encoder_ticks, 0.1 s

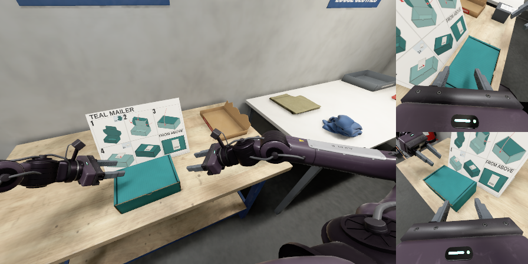R joints 45 83 -61 132 -26 -5 -100, 464 -141 177, 53 62 -57, 74 -67 -5, 60. L joints 63 61 -67 99 -49 14 -117, 556 140 153, 28 -70 -65, -91 -42 5, 60. Torso joints 734. Base. Head -21 41. Camera 133 -30 633, 70 -27 -66, -36 -93 0
2563,2995,1353,3549,1752,1985,911,60,2764,2736,1280,3177,1490,2207,711,60,734,0,0,2048,1810,2516

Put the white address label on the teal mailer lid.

2586,2973,1374,3452,1700,2138,952,57,2763,2736,1280,3177,1491,2206,711,60,734,0,0,2048,1811,2517
